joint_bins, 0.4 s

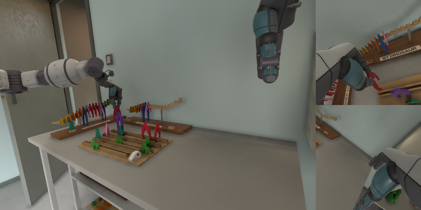R joints 44 139 -41 116 -32 21 155, 517 -619 326, 0 0 -100, 100 0 0, 119, tips 21 -14 152, 30 130 154, 6 130 155. L joints 107 41 -77 107 46 -86 73, 796 117 171, 0 0 -100, -99 -16 0, 1, tips 21 -43 153, 25 -73 155, 9 -54 85. Torso joints 386. Base. Camera 91 -601 338, 84 51 -18, 51 -86 -6

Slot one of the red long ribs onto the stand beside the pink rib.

128 128 128 128 128 128 128 255 128 128 128 128 128 128 128 128 128 144 101 134 88 136 132 101 0 128 128 128 128 128 128 128 128 125 128 128 128 128
